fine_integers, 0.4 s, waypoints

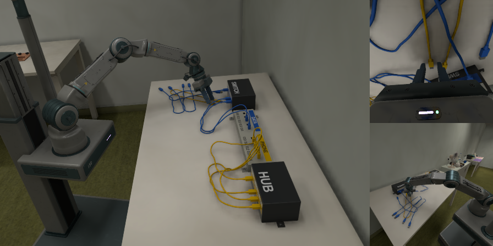R 616 431 28, 39 -14 -91, 33 94 0, 30. Base. Camera 851 -989 816, -22 81 -54, 98 21 -8
61608,43141,2793,4538,26802,-1023,2969,0,0,0

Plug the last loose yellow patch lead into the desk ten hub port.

61608,43141,1793,4463,26857,-970,2969,10,0,-7
